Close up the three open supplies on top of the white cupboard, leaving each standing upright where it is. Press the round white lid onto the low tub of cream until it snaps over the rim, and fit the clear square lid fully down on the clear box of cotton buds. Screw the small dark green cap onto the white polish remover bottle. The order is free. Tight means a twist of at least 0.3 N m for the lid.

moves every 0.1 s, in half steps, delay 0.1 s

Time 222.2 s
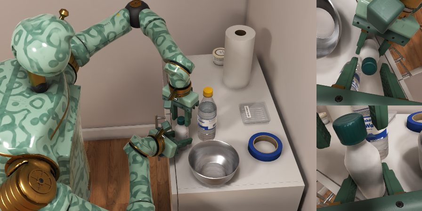C543 R507760493568541560566500425042e470741387 L505740490501600500423501564043e471673553

L497498499500494500500
L497498499500456500500
L500498500501418502500
L500498500499402503500
L500498500500398500500
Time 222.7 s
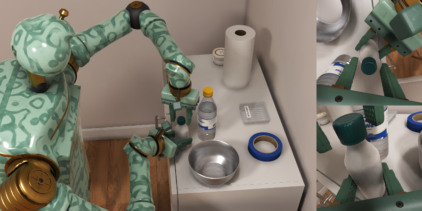C543 R507760492568541560566500425042e470741387 L505739490500600500401500517043e471675554

L498500501500398500500
L497498499500400500500
L497498499500398500500
L500498500500406500460
L500500500500442500460
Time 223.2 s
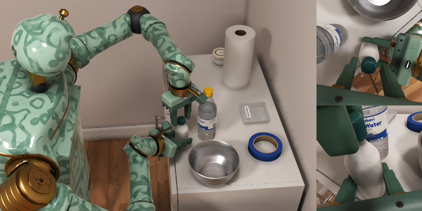C543 R507760492568541560566500425042e470741387 L504739490500600500429500429041e471680554

L500500500499480498460
hold
R500500500500502500526
hold
L500500500500498500500
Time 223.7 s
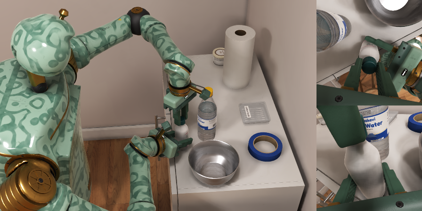C543 R507760492568541561567499426068e470740387 L504739490500600500436500423026e471680554

hold
R497498497
R486494489
R475490478 L498498501
R466488467 L498484501
